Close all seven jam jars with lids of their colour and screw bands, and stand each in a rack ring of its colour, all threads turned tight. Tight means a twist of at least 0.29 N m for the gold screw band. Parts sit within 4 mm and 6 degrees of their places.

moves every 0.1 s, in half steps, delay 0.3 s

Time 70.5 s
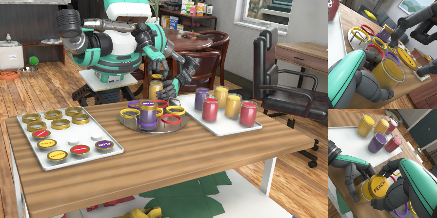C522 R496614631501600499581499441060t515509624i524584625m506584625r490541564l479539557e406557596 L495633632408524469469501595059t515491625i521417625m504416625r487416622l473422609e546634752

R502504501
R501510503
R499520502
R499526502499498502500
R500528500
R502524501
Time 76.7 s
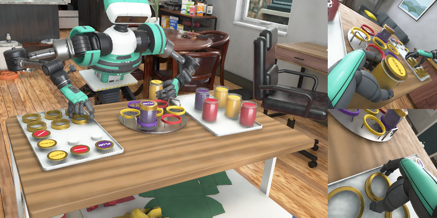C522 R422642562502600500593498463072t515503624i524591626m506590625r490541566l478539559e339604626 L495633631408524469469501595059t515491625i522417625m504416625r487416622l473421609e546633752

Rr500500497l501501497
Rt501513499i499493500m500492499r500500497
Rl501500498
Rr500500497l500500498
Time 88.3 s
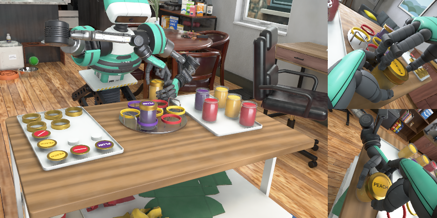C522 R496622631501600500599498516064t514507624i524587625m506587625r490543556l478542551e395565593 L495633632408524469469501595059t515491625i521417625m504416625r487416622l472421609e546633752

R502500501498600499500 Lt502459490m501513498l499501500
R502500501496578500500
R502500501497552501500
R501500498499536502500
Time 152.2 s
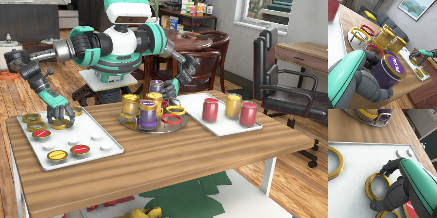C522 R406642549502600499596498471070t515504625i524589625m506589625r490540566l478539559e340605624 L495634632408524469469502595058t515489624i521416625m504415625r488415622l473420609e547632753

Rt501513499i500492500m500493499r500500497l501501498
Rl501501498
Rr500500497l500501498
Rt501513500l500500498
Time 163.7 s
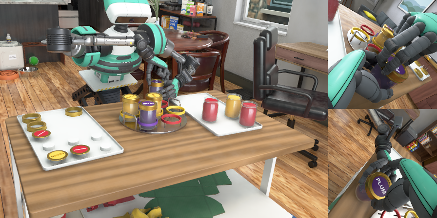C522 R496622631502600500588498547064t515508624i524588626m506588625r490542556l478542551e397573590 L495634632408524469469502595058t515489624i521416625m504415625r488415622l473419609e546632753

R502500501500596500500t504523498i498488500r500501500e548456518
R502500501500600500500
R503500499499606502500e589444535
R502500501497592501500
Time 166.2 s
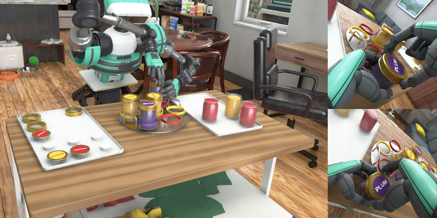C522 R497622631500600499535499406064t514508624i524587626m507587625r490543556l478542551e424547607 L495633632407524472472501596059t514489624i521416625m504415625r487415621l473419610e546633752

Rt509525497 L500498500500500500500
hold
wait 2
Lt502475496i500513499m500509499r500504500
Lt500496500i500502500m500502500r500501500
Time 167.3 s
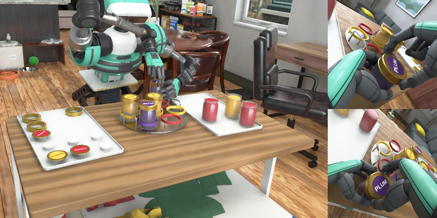C522 R497622631500600499534499406064t518507624i523587626m506587625r490543556l478542551e424547607 L495633632407524473472501596061t513491624i521415625m504414626r487414622l472418610e546633751

Rt499524497 Lt501508500i500493500r500493500l501494499
Lt501505500i500497500m500496500r500497500
Lt501501500i500501500m500501500r500501500
R500496500t499524498m501490499 L503498502t500503500i500497500m500498500r500498500l500495499
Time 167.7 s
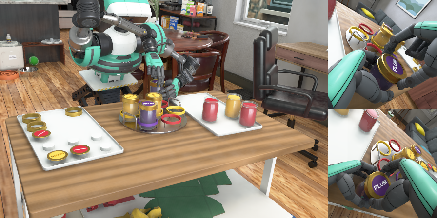C522 R496622631500600499534499406064t520508624i523588626m505586625r490543556l478542551e424547607 L495633632407524472472501596069t514494624i521411625m504410626r487410622l472414609e546633752

R500488500 L510496504498496499500m501499500
R500476500 L522490507i500497500l500496499
R500456500 L536482511500496500500l499496499
R498438496t499524497 L553476510499494502500
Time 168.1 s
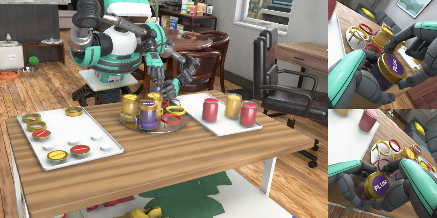C522 R496622631500600499534499406064t519508624i523588626m506587625r490543556l478542551e424547607 L495633632407524472472501596078t515500624i521407625m503406626r487406622l473409608e546633752

R493420488500502500500e467492496 L572474503499490502500
R485416476500504500500e462504485 L588474492500482500500
R476424456500506500500 L602476477500474500500
R464442437500506500500 L610478468500470500500l500498499
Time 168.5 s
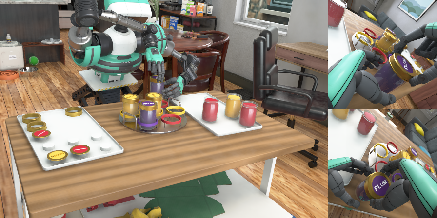C522 R497615631500600499534499406064t517508625i523588626m506587625r490543556l478542551e421545607 L502630634408524469468502595083t515502624i521404625m504405626r487404622l472405607e547630755

R453464418500508500500 L615480464499468502500
R446482406500508500500 L615480464499466502500
R442494401499508502500t499524497e415534477 L615480464499466502500
R446504406497506501500e421534483 L615482464502466501500
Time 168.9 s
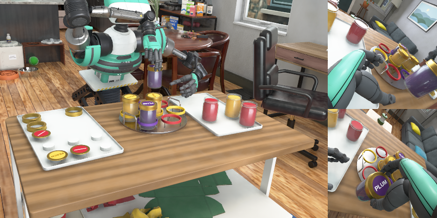C522 R492601623500600499531499405064t516508625i523588626m506587626r490543556l478542551e411546604 L522626629414524455454502589083t515502624i521404625m504405626r487404622l472405607e548626756

R453516421498506499500e435534487 L615486464502466501500
R465530440500506500500 L615492464500464500500
R478542464499506502500 L614502463500464500500
R489544484 L612508462500466500500e514496459
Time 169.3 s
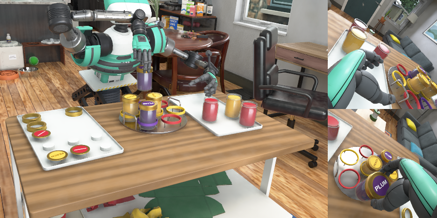C522 R481599604500600499526499403064t515508625i523588626m506587626r490543556l478542551e394553599 L546622621426523437435501576083t515502624i521404625m504405626r487404622l473405607e551624752

R496532495 L605512465500468500500
R498516499 L589512472500472500500
R499504502 L562510480500480500500
L536508488500488500500
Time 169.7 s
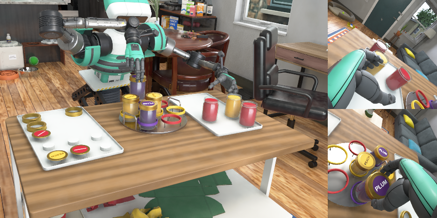C522 R476607595500600499522499403064t515508625i523588626m506587626r490543556l478542551e388559597 L570622612443523421419501559083t515502624i521404625m504405626r487404622l473405607e554623745

L516506494
hold
hold
hold
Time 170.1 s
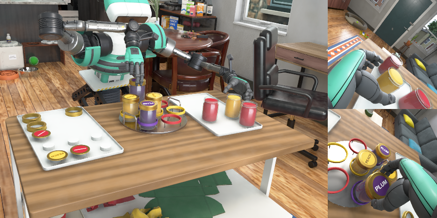C522 R476610595500600499522499402064t515508625i523588626m506587626r490543556l478542551e388560596 L584624607455523414411500546083t515502624i521404626m504405626r487404622l473405607e555624739

hold
hold
R500500500
R500506500
R502508501
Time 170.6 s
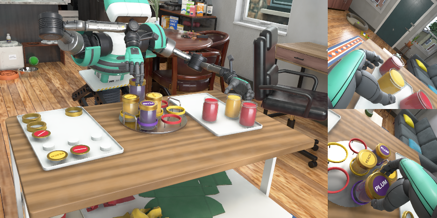C522 R476610595500600499522499402064t515508625i523588626m506587626r490543556l478542551e388560596 L585624607456523413411500546083t515502624i521404626m504405626r487404622l473405607e555624738

R502508501501498498500
R500508500t502523497
R497508501
R499508502
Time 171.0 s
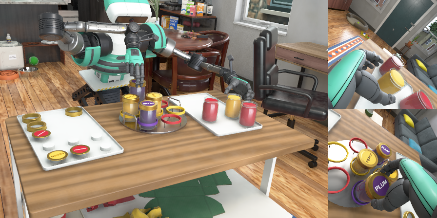C522 R476612595500600499522499403064t515508625i523588626m506587626r490543556l478542551e388561596 L585624607456523413411500546083t515502624i521404626m504405626r487404622l473405607e555624738

R500506500
R500506500
R499506502
R499508502
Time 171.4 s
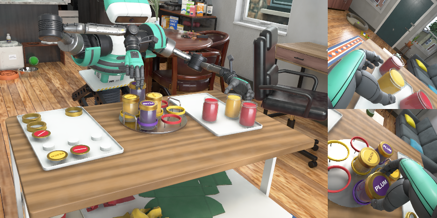C522 R476614595500600499523499403064t515508624i523588626m506587626r490543556l478542551e388562595 L585624607456523413411500546083t515502624i521404626m504405626r487404622l473405607e555624738

R499508502
R500508500e503496502
R500508500
R499506502
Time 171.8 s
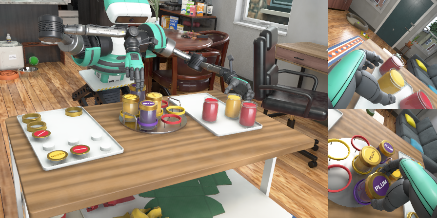C522 R476616594500600499523499403064t515508624i523588626m506587626r490543556l478542551e388563595 L585624607456523413411500546083t515502624i521404626m504405626r487404622l473405607e555624738

R499506502
R499508502
R500508500
R499508502
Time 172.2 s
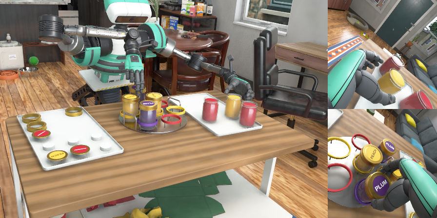C522 R476618595500600499523499403064t515508624i523588626m506587626r490543556l478542551e388562595 L585624607456523413411500546083t515502624i521404626m504405626r487404622l473405607e555624738

R500504500
R499502502
hold
hold
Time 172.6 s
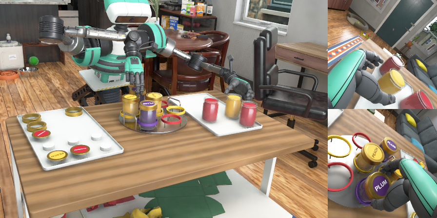C522 R476620594501600499523499403064t515508624i523588626m506587626r490543556l478542551e389563594 L585624607456523413411500546083t515502624i521404626m504405626r487404622l473405607e555624738

R500498500t501520498i499490500m500490499
Rt500508500i500496500m500496500
Rt500499500i500501500m500501500
Rt500499500
Rt500499500i500502500m500502500
Rt500499500i500502500m500502500
Rt500496500i500505500m500505500
Rt500493500i500506500m500505500r500498504l500500503
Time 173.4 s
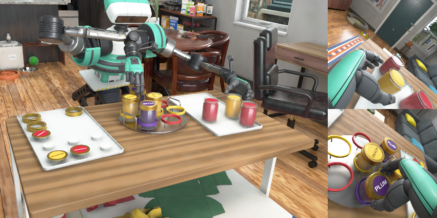C522 R476620594500600499523499403069t515505624i523590626m506589626r490543556l478542551e389563594 L585624607456523413411500546083t515502624i521404626m504405626r487404622l473405607e555624738

Rt500495500i500503500m500503500r500499504l501498505
R500494500i500500499r500498507l500499503 L498502496
R498486499l501498505 L496506488
R493476488500502500500t500503500i500497500m500497500r500499505l501499505 L487514475502500501500
R485466471500504500500t500504500i500499500m500498499l501499504 L481522462
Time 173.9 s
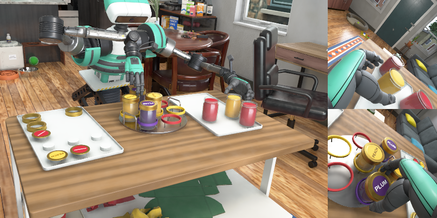C522 R476620594500600499523499403079t515500624i523595626m506594626r490541560l478541555e389563594 L585624607456523413411500546083t515502624i521404626m504405626r487404622l473405607e555624738

R472464447500508500500t500512501i500495501m500495500r500501500l501500500 L479530456
R460470422501510498500t500502500i500498500m500499500r500500501l500500501e449514510 L479532456
R447478400500514500500t500509500i500494500m500495500r500500499l500500499 L482526465
R442486390498516499500t500495500i500501500m500501500r500500501l500500501 L487516475
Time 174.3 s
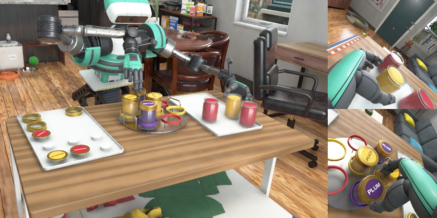C522 R474615591500600499521499402074t515503624i523592625m506592625r490540566l479539559e387563595 L582628601455523414411500546083t515502624i521404626m504405626r487404622l473405607e554626734

R440494386498516499500t500496500 L495508490t500493501i500505500m500505500r500505500l500506502
R441502384500516500500r500500501 L498502496t500487501i500511500m500511500r500511500l500511502
R439506383499516502500e475520506 Lt500487500i500511500m500511500r500512500l499513502
R440512386499516502500 Lt500490500i500511500m500512500r500512500l499510500
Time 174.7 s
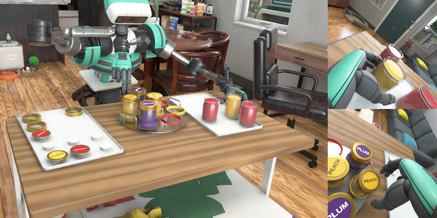C522 R464611571501600499512499401067t515507625i523589626m506589625r490540565l479539559e376568596 L579632595455523414411500546082t515502624i521405626m504405626r487404622l473405607e552630728

R442518387498516499500 Lt500502500i499500500m500500499r500501500l499500499
R442528387498516499500 L499500502t501486499i500506500m500502499r501501500l499496499
R442534387497516501500 Lt502469496i500512499m500505499r501503500
R443536388499516502500e509508494 Lt503459491i500519498m500510498
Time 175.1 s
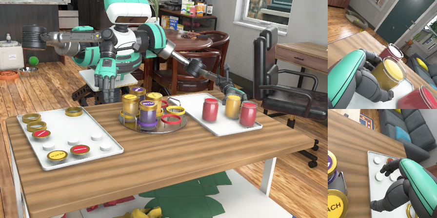C522 R452613547501600500501500400072t515504625i523591626m506591625r490540566l479539560e370573597 L579632594456523413411500546062t515493625i521416626m504416626r487416622l473420609e552631727

R445536389499516502500e518504490 Ll500501501
R445532389498516499500e527500487 Lt503460490i499523497m500514498r500505499l500505501
R445534389498516499500
R445534389497516501500
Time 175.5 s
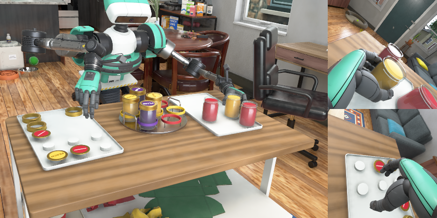C522 R440620524501600501490501401072t515504625i523591626m506591625r490540566l479539560e370577596 L579632594456523414411500546060t515490625i521415626m504414625r487414622l473416609e552631727

R447534393497516501500 Lt502460490m500514498r500506500l499500500
R452530401497514501500
R463524417498512499500
R475516442497508501500
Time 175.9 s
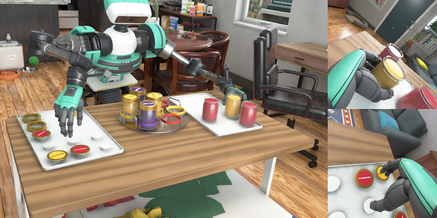C522 R428627502501600501479501402072t515504625i523591626m506591625r490540566l479539560e377578593 L579632595456523414411500546060t516490625i521415626m504415625r487415621l474420609e552631727

R488508466
hold
R502500497498500499500
hold
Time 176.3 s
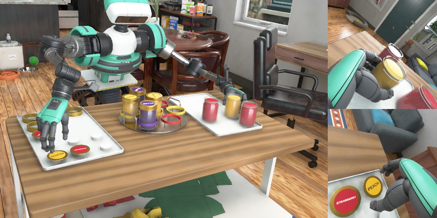C522 R420632487501600500471501404072t515504625i523591626m506591625r490540566l479539560e390582589 L579632595456523414411500546060t515490625i521416626m504415625r487415622l473419609e552631727

hold
hold
hold
R502506501
R503512499 Lt501459490
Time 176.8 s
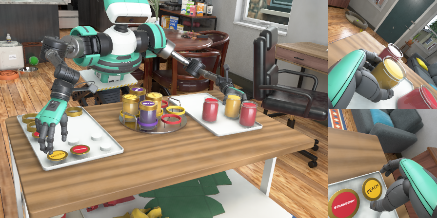C522 R420632486501600500471500404072t515504625i523591626m506591625r490540566l479539560e392582588 L579632595456523414411500546060t515490625i521416626m504415625r487415622l473419609e552631727

R501524498
R501530498e506502499
R500534500e504504498
R502526501e501506498
R501522503
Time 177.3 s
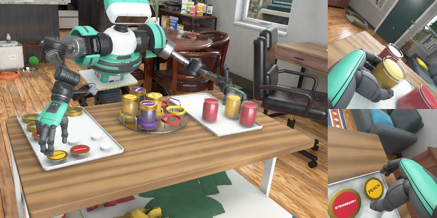C522 R420634486501600500471500404072t515504625i523591626m506591625r490540566l479539560e392583588 L579632595456523414411500546060t515490625i521416626m504415625r487415622l473419609e552631727

R500510500
R500504500
hold
Ri500499500m500497500
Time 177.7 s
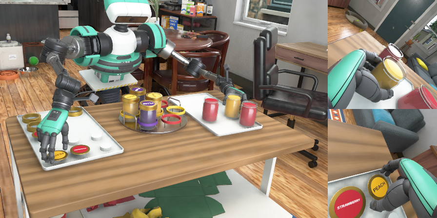C522 R421640486501600500471500404072t515504625i523591626m506591625r490540566l479539560e393584588 L579632595456523414411500546060t515490625i521416626m504415625r487415622l473419609e552630727

Rt500506500i500493500m500495500 Lt500459490
Rt500508500i500491500
Rt500502500i500497500m500495500
Rt500502500i500497500m500495500
Rt500499500i500500499m500499500r500500499l500500499
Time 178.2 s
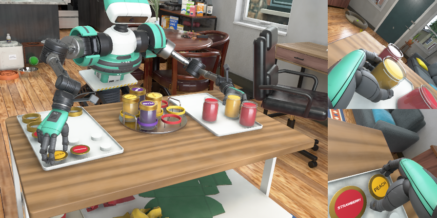C522 R421641486501600500471500404069t515504625i523589626m506588625r490540566l479539560e393585588 L579632595456523414411500546060t515490625i521416626m504415625r487415622l473419609e552630727

Rr500500498
Rt500501500l500500498
Ri500499501
Rr500500499
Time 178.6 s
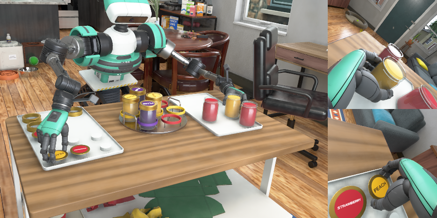C522 R421641486501600500471500404061t515508625i523584625m506584625r490540566l479539559e393585588 L579632595456523414411500546060t514490625i521416626m504415625r487415622l473419609e552630727

Rm500499500
Ri500499500
R500496500 L500496500
R500492500 L500490500
R505484508 L496482502500502500500
R510476521500496500500 L487470506500504500500
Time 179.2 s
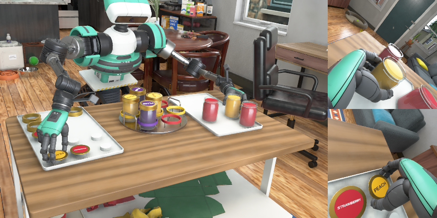C522 R421641486501600500471500404061t515508625i523584626m506584625r490540564l478539558e393585588 L579632595456523414411500546060t514490625i521416626m504415625r487415622l473419609e552630727

R519470541500490500500 L467466515498510499500
R530466564500484500500 L443470526498514499500
R542466583500480500500 L425484535500520500500t504460490l500501500
R547466594500476500500 L413490540500524500500e507482549
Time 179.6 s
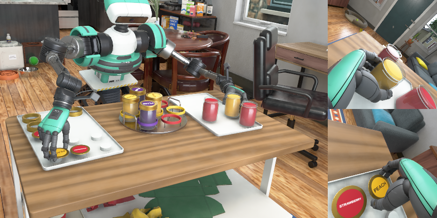C522 R422638487501600500472500404061t515508625i524584626m506584625r490540564l478539558e390583588 L578630595454524414412500547060t512490625i520416626m504415626r487414622l473419609e553630728

R551466599501476498500 L405496541500526500500e507480549
R553466600503476499500e452492524 L402496542500528500500
R553466600503474499500e464490520 L402498542499528502500
R551466599502474501500e468496517 L402496542497528501500
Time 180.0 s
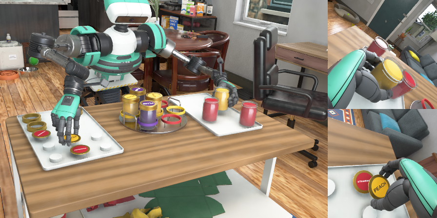C522 R429631502501600499485499401061t515508625i524584626m506584625r490540564l478539558e377580593 L564627601444524421418500557060t513490625i520416626m504415626r487414622l473420609e553627736

R550468600502476501500e474500514 L400500541498528499500
R553464600502476501500 L400496541500528500500
R553466600503474499500 L400498541500528500500t505460490
R553464600503474499500 L402498542500526500500
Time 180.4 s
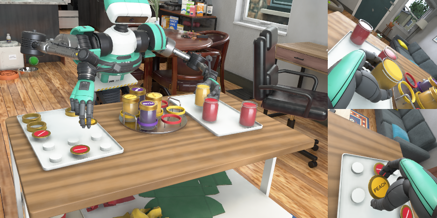C522 R440625522501600499502499400061t515508625i524584626m506584625r490540564l478539558e368579597 L544627610431523432430500571060t513490625i520416626m504415626r487414622l473420609e553625744

R551466602503474499500 L402498542500526500500
R553464600502476501500e506478502 L400498541500528500500
R553466600502476501500 L404500539500528500500
R553466600502474501500 L408500536500526500500
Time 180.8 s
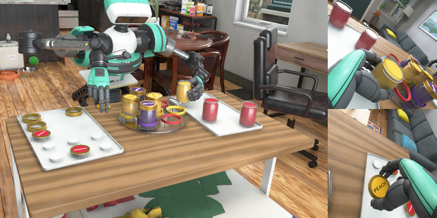C522 R450618542501600499519499402061t515508625i524584626m506584625r490540564l478539558e365578598 L524627619419523446444500583060t514490625i520416626m504415626r487414622l473420609e552625750

R553470600501474498500 L420508532500522500500
R553476600501476498500 L439516525500516500500
R552484602502476501500e529468495 L463526517500510500500
R553492603502474501500e535464496 L483526508
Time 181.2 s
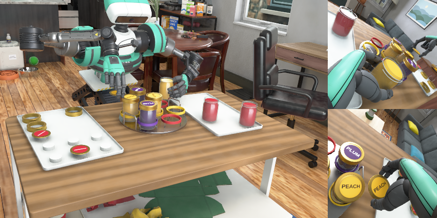C522 R461611562501600499536499407061t515508625i524584626m506584625r490540564l478539558e367574598 L504627628411524461460500592060t514490625i520416626m504415626r487415622l473420609e550626752

R555496604500474500500e541464495 L496524502
R553504603501476498500e546468494 L500514500
R553506603501476498500e551466494 L500504500
R553512603501474498500e559466497
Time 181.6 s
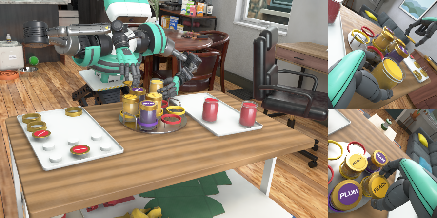C522 R471607583501600499552499414061t515508625i524584626m506584625r490540564l478539558e373568598 L495632632408524469468500595060t514490625i520416626m504415626r487415622l473420609e548629753

R553516603502474501500e566468497
R553516603502476501500e574470500
R551516599501476498500e573472504
R548514592501478498500e571474507
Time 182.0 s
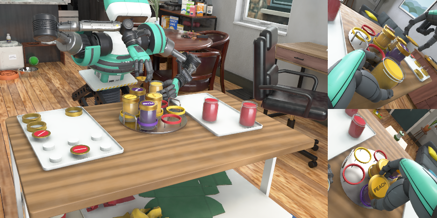C522 R482609604501600499566498425061t515508625i524584626m506584625r490540564l478539558e384561597 L495633632408524468468501595060t515490625i520416626m504415626r487415622l473420609e548630753

R539512572501482498500
R527508550500488500500
R515504529501492498500
R506500513 Lt502459490i500523497l498500500
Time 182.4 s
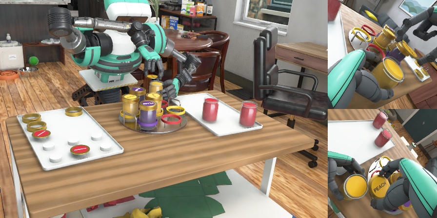C522 R492612623501600499577499436061t515508625i524584626m506584625r490540564l478539558e399555597 L495633632408524469468501595060t515490625i521416626m504415626r487415622l473420609e548630753

R501500503
hold
hold
hold
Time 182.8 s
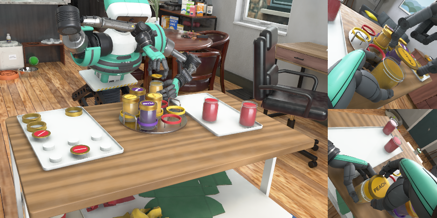C522 R496613631501600499581498441061t515508625i524584626m506584625r490540564l478539558e405554598 L495633632408524469468501595060t515490625i521416626m504415626r487415622l473420609e548630753

R500504500
R500510500503500499500
R500520500504500498500
R500526500504500498500
R500528500
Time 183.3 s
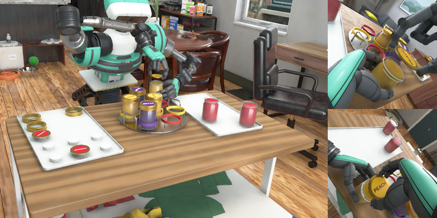C522 R496614631502600499581498441061t515508625i524584626m506584625r490540564l478539558e405554598 L495633632408524469468501595060t515490625i521416626m504415626r487415622l473420609e548630753

R499526502
R499518502 Lt501459490
R500510500e502498501
hold
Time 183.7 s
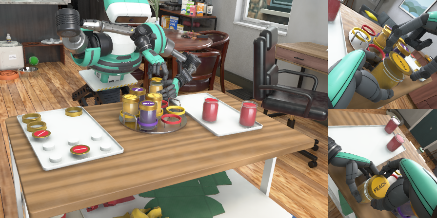C522 R496618631503600502581499441061t515508625i524584626m506584625r490540564l478539558e405556596 L495633632408524469468501595060t515490625i521416626m504415626r487415622l473420609e548630753

Rt500499500i500501500m500501500
R502500501t500498500i500502500m500502500
Rt500497500i500503500m500503500
Rt500496500i500505500m500505500
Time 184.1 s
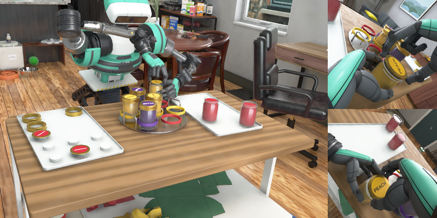C522 R496621631503600502581499441061t515508625i524584626m506584625r490540564l478539558e406557596 L495633632408524469468501595060t515490625i521416626m504415626r487415622l473420609e548630753

Rt500497500i500505500m500505500r500500501l500500501
Rr500500502
hold
Rl501500501
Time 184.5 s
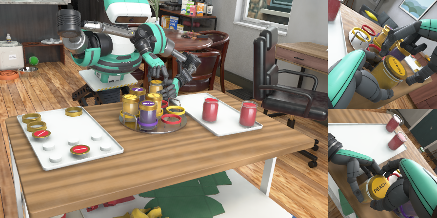C522 R497621631503600502581499441067t515505625i524587626m506587625r490540564l478539558e406557596 L495633632408524469468501595060t515490625i521416626m504415626r487415622l473420609e548630753

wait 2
R498492499
R493482496t500497500i500504500m500503500
R478468486500498500500
R458458476500496500500
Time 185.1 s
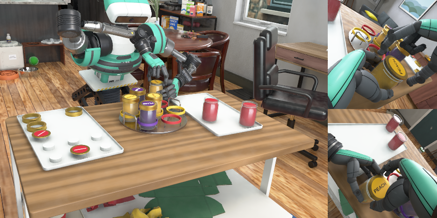C522 R497621631503600502581499441072t515503625i524590626m506591625r490540566l479539559e406557596 L495633632408524469468501595060t515490625i521416626m504415626r487415622l473420609e548630753

R433450460500494500500
R415446448499494502500e372534504
R402444442499492502500e364554513
R397446439499492502500e369574519
